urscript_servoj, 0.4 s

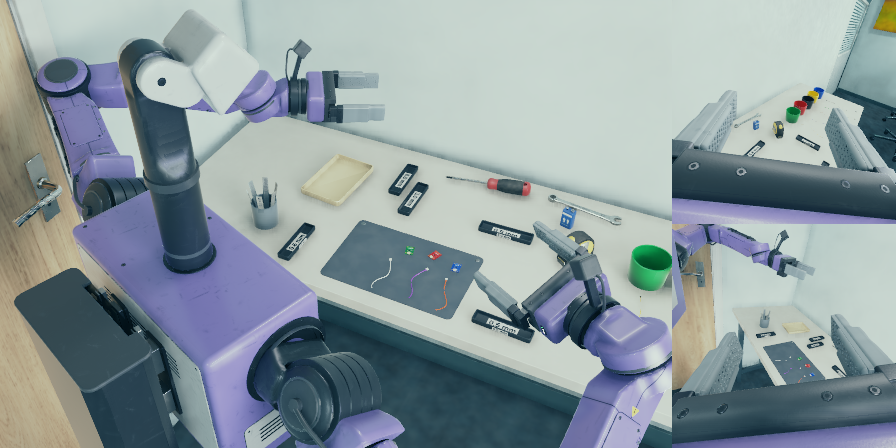R joints 147 114 57 122 133 84 -104, 366 -280 431, 20 98 -7, 91 -16 38, 94. L joints 153 74 34 130 7 11 91, 543 163 415, 78 -62 -7, -62 -78 -3, 94. Torso joints 760. Base. Camera -267 -669 1104, 49 58 -65, 74 -67 -3
servoj([2.5741, 1.9908, 0.9968, 2.1361, 2.3224, 1.4589, -1.8161]) # right
rq_move(0) # right
servoj([2.6722, 1.2886, 0.5864, 2.2748, 0.1144, 0.1967, 1.5944]) # left
rq_move(0) # left
set_torso([0.760])
set_base([0.000, 0.000, 0.0000])

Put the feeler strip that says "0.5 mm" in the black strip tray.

servoj([2.5751, 1.9826, 0.9902, 2.1321, 2.3260, 1.4533, -1.8176]) # right
servoj([2.6693, 1.2897, 0.5861, 2.2712, 0.1142, 0.1918, 1.5957]) # left
set_base([-0.023, 0.001, -0.0797])
